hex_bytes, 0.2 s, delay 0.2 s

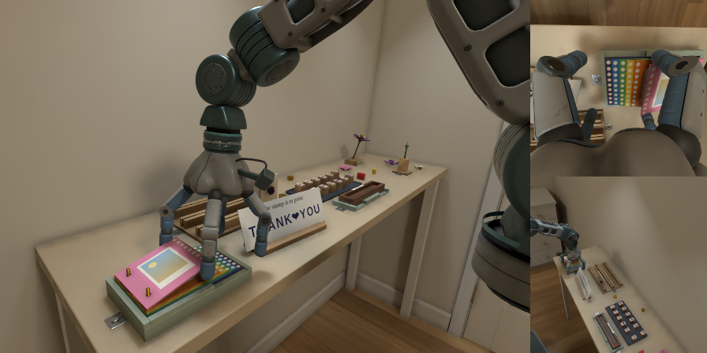R -75 254 443, -7 99 -8, -100 -7 -4, 137, tips 0 -77 157, 79 0 157, 0 79 157, -76 0 158. Base. Camera 1106, 1 29 96, 100 -4 0

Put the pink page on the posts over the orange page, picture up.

7F87F980B8447BB80221A8007DA80386F80080F80086680F800800800800800800
